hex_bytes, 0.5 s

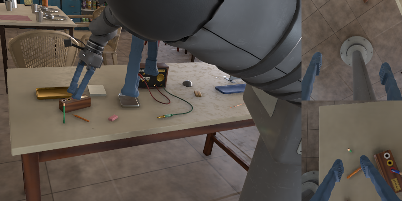R -227 428 936, -34 91 -22, -54 1 84, 37. L 5 209 560, 0 100 0, 29 0 96, 124. Camera 545, 5 42 91, 99 -11 0

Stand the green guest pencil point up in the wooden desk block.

81B7FE82C8058077F5B3E800800800800800800000
